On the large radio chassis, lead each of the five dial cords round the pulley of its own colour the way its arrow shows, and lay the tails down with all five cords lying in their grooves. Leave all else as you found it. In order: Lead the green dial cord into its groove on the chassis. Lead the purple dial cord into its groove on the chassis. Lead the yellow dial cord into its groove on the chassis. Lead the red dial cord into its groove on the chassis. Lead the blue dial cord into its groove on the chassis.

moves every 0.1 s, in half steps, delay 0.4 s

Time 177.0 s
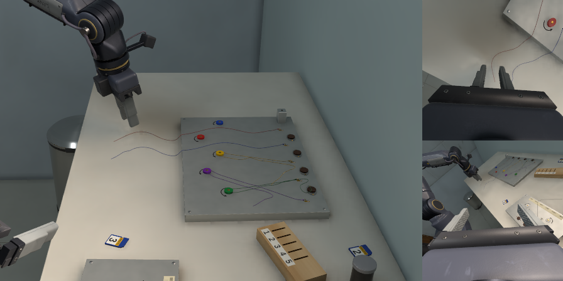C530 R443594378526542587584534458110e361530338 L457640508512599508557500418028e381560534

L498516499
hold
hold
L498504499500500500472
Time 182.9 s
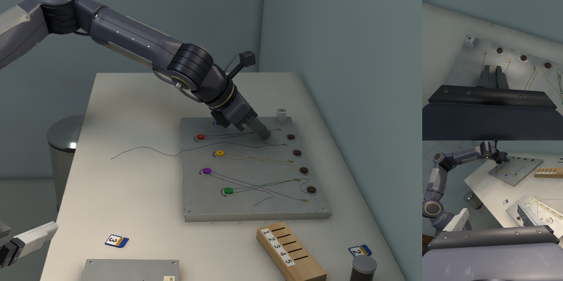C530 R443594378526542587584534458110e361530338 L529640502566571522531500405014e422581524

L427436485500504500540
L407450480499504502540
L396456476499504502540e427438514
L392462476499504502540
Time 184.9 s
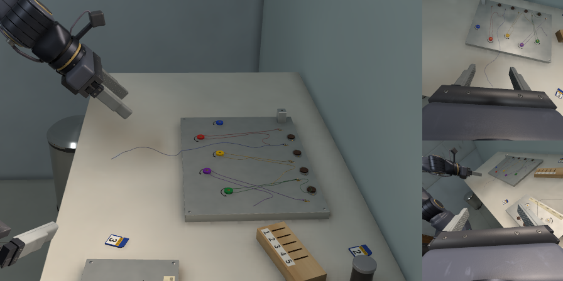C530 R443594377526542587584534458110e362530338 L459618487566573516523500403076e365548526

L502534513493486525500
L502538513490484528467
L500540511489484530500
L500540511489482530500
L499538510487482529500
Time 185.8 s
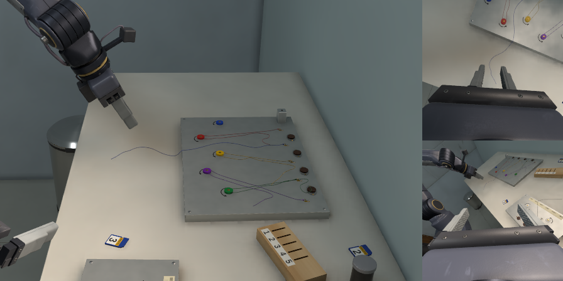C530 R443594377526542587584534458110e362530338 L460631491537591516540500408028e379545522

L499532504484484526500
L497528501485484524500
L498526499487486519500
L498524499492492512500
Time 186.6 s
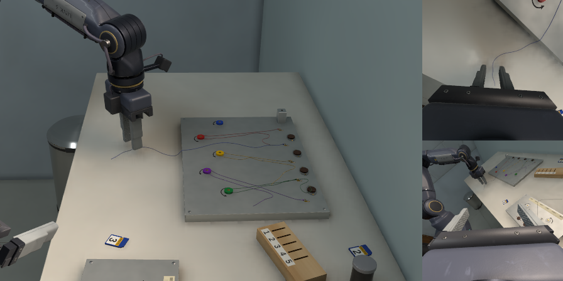C530 R443594378526542587584534458110e361530338 L460644493502600501559500419028e396561530

L498504499500500500472
hold
hold
hold
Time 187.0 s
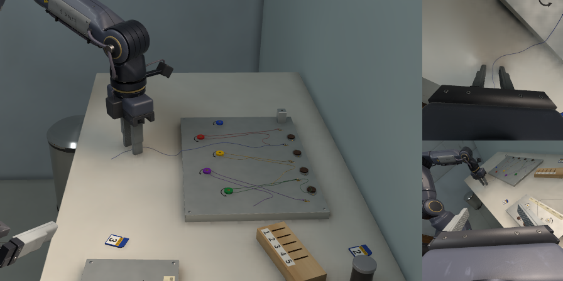C530 R443594378526542587584534458110e361530338 L460646493501600501559500419028e397562531

hold
L497504501
hold
hold
hold
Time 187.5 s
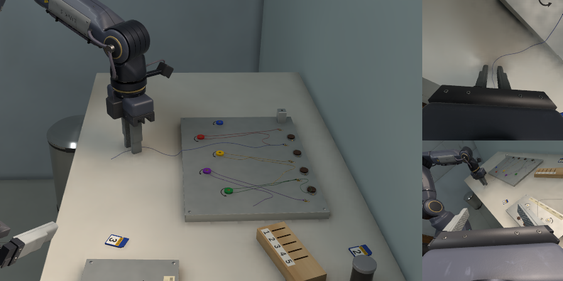C530 R443594377526542587584534458110e362530338 L460646493501600501559500419005e397562531

L494488500505504491500
L489470500512508485500
L484454497517514476500e452448479
L483450494516516472500
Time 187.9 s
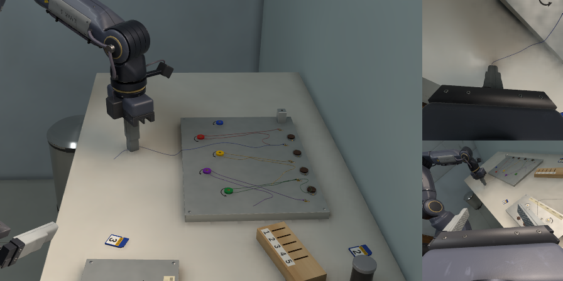C530 R443594377526542587584534458110e362530338 L460646493501600501559500419000e397562531

L478450490518518468500
L478454490517518470500
L475464491514516473500
L479474495509512480500e446462468
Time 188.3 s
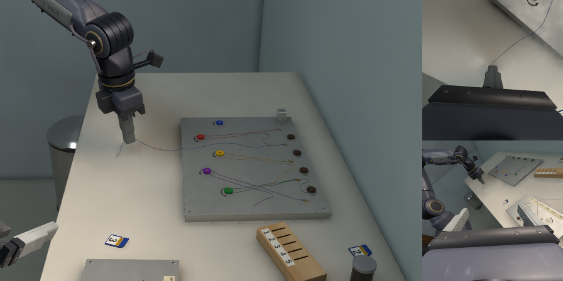C530 R443594378526542587584534458110e361530338 L458639492516598509551500414000e388553527

L486486497506506489500e467482484
Le489496496
L498500499
L497498501500500500500
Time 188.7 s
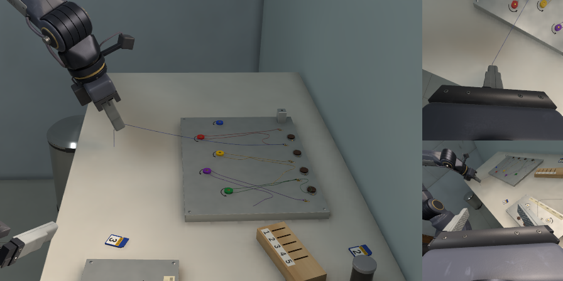C530 R443594377526542587584534458110e361530338 L454632491534593516543500410000e377543520

hold
hold
hold
hold
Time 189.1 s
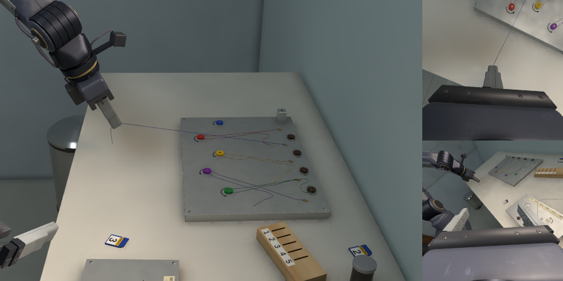C530 R443594377526542587584534458110e361530338 L453631490537591517541500409000e373540517

hold
hold
hold
hold
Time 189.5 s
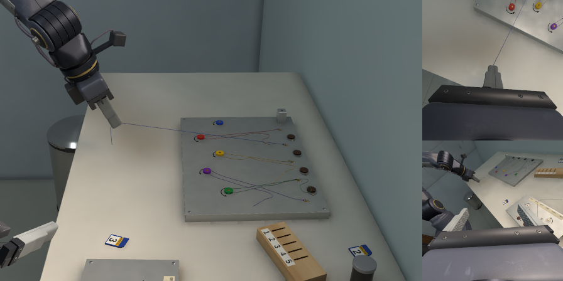C530 R443594377526542587584534458110e361530338 L453631490537591517541500409000e373540517

hold
hold
hold
hold
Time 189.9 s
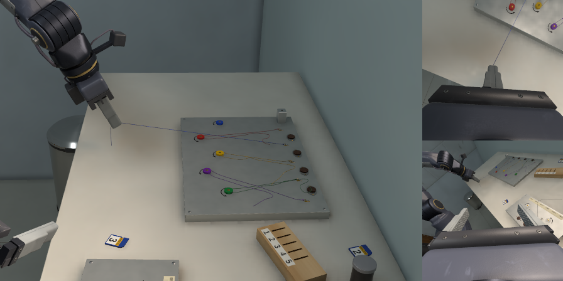C530 R443594377526542587584534458110e361530338 L453631490537591517541500409000e373540517

hold
hold
hold
L498500529501492498500
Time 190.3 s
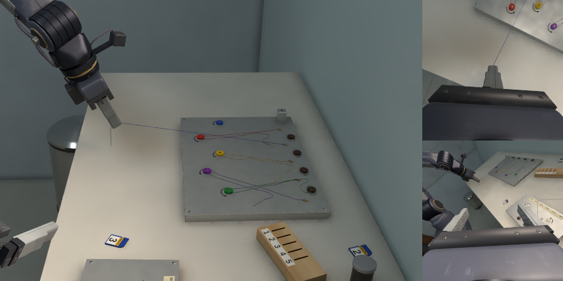C530 R443594377526542587584534458110e361530338 L453631490537591517541500409000e373540517

L499500561501484498500
L503500588502478494500
L508498596505476493500
L516498599508478490500
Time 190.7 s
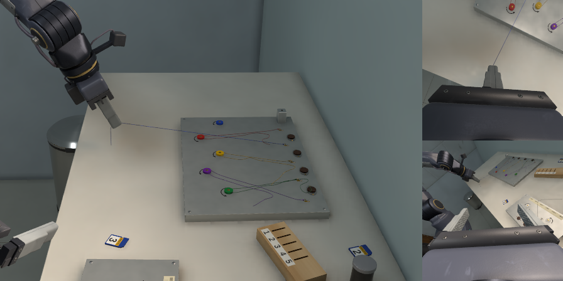C530 R443594377526542587584534458110e361530338 L453631491537591517541500409000e373540517

L522498599509482486500
L530500600512484485500
L535500597512486485500e513518524
L541500593511488487500e519532536
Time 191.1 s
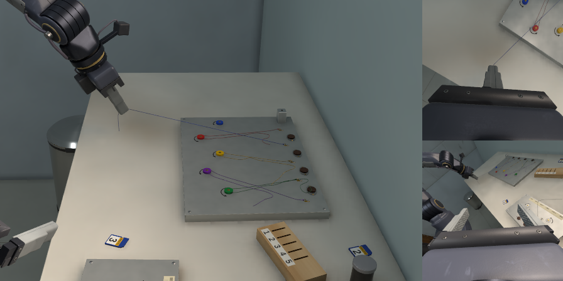C530 R443594378526542587584534458110e361530338 L455631508537590524555500416000e369542519

L544504590510490489500e521540542
L550514586510490491500e531552545
L550526579507492492500
L536542555504496495500
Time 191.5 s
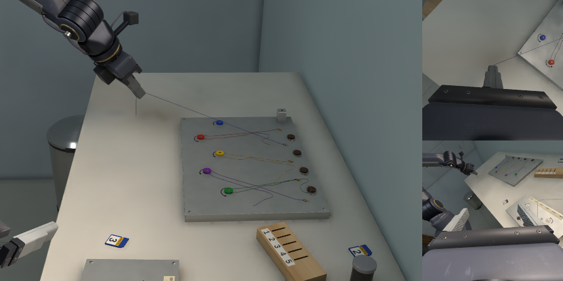C530 R443594378526542587584534458110e362530338 L463631531543583536564500423000e370546524

L517550529503498497500
L496538499
L484522479500500500500
L476506472499502502500
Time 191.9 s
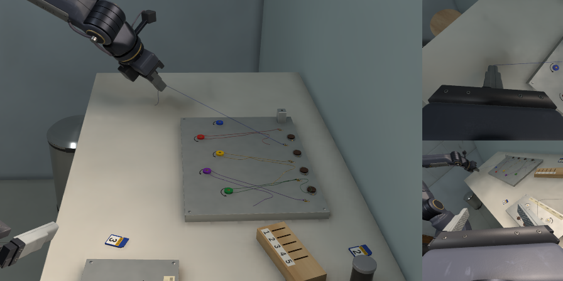C530 R443594378526542587584534458110e361530338 L473637547545579542568500427000e376557533

L475500470497502501500
L474496465497502503500e487486493
L472496458497504503500
L468488442496506505500
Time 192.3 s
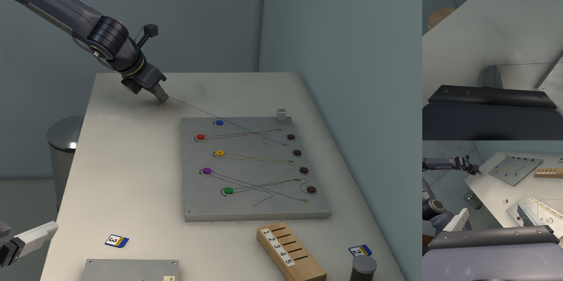C530 R443594378526542587584534458110e361530338 L471643545545579542568500427000e378559534

L463478425496510505500
L470464411496514505500e483450458
L478458405496518505500e484454456
L491462399496522505500e496464463
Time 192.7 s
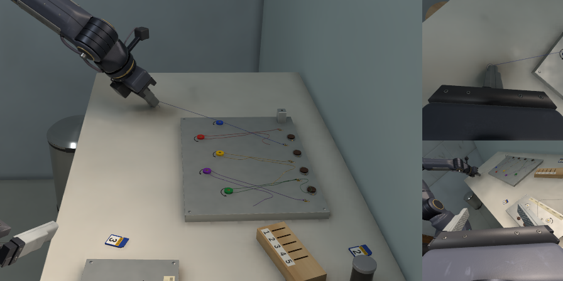C530 R443594378526542587584534458110e362530338 L465642536544581539566500425000e375554531

L503474397497524503500e508480477
L515488397499526502500e527500497
L526496397499528502500e545516512
L538498405500528500500
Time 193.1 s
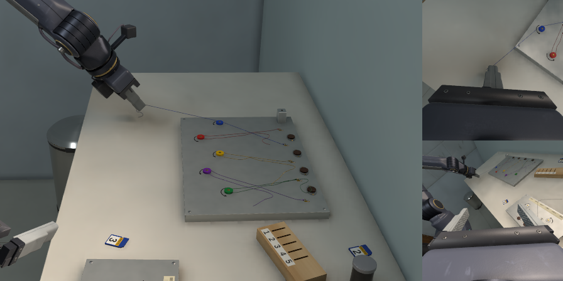C530 R443594378526542587584534458110e362530338 L461635517546583531556500417000e372544522

L549500411499528497500
L561500418499526496500
L574500424502524494500e589552512
L584498436502520494500e589554506
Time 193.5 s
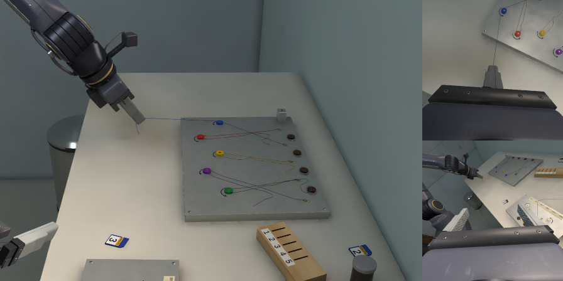C530 R443594378526542587584534458110e361530338 L466634496550584522539501408000e381547523

L591500447501516492500e587554499
L599498461501512490500e581550493
L602500475501508490500e574550488
L603500490501504490500e565548485
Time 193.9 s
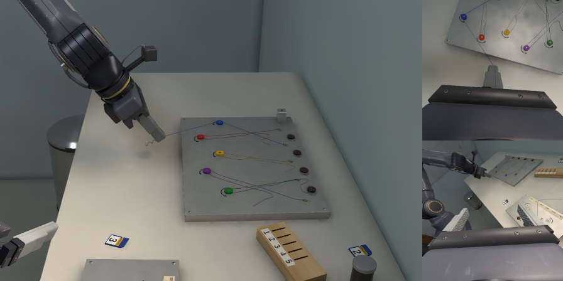C530 R443594378526542587584534458110e361530338 L481634481555582514523500403000e398556525

L605498503501502490500e559548483
L603496520502498488500e550544484
L602498534502496488500e546544484
L593506548501494490500
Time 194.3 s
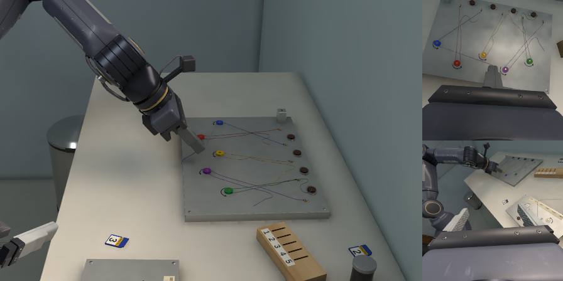C530 R443594378526542587584534458110e361530338 L499635475560579511517500401000e410564524

L582512555501492490500
L558520557501492492500
L534522548500492494514
L512514532
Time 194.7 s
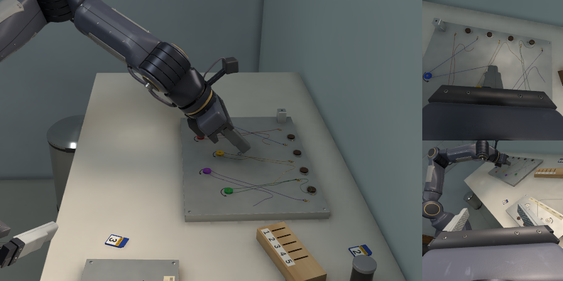C530 R443594378526542587584534458110e361530338 L520635479565575513518501402000e421573520

hold
hold
hold
hold
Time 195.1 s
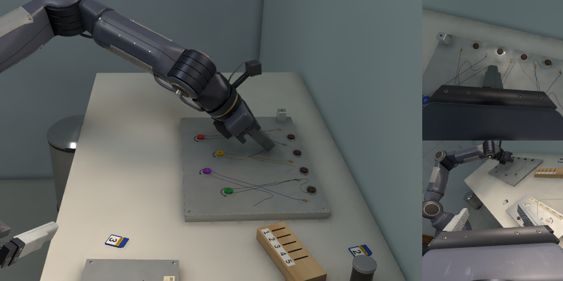C530 R443594378526542587584534458110e361530338 L531640489567572517524500403000e426580519

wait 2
L484470497500502500540
L464444494500504500540
L438432491499504502540
L417444488499504502540e443446522
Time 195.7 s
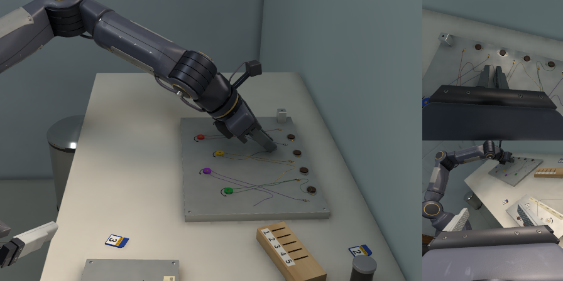C530 R443594378526542587584534458110e361530338 L531640489568572517524500403014e426581519

L407448482499506502540e433442521
L400454482499506502540e428442517
L399458481499506504540
L396464482499506504540
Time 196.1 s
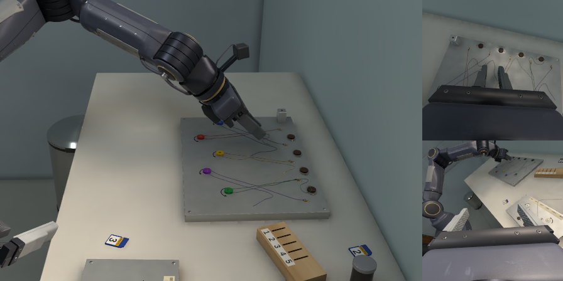C530 R443594378526542587584534458110e361530338 L520628488568572515521500402038e417570522

L399470481499506502529
L397474480499506502500e413440488
L404484483499506504500e419448484
L418494486e432458482
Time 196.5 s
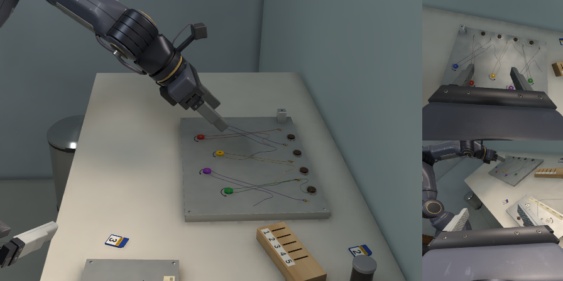C530 R443594378526542587584534458110e361530338 L500620484567573511517500401096e401558525

L450498491499502502500
hold
hold
hold
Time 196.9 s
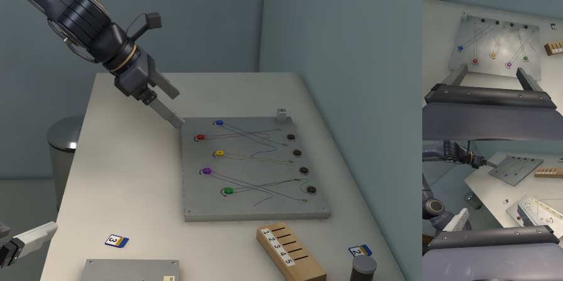C530 R443594378526542587584534458110e361530338 L481616481567574509513500401110e384546522

hold
hold
hold
hold
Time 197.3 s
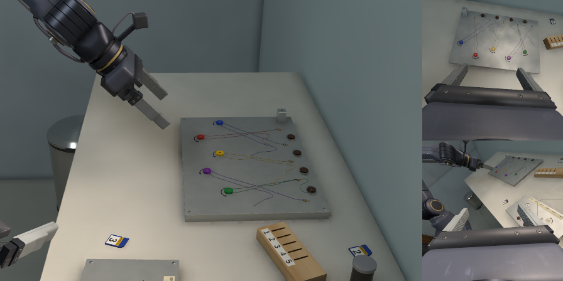C530 R443594377526542587584534458110e362530338 L479617480566574508513500401110e382545521

hold
hold
hold
hold
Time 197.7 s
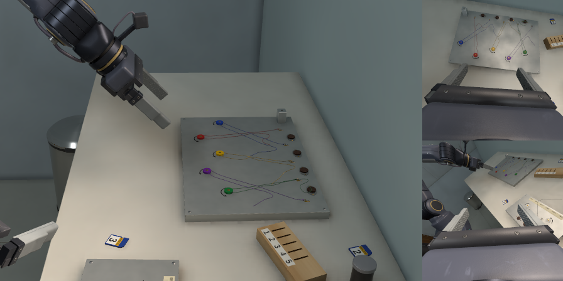C530 R443594377526542587584534458110e361530338 L479617480566574508513500401110e382545521

hold
hold
hold
hold
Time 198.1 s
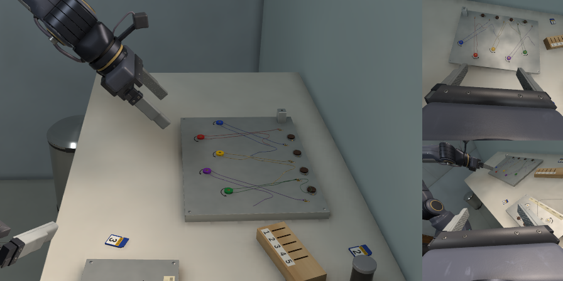C530 R443594377526542587584534458110e361530338 L479617480566574508513500401110e382545521

done
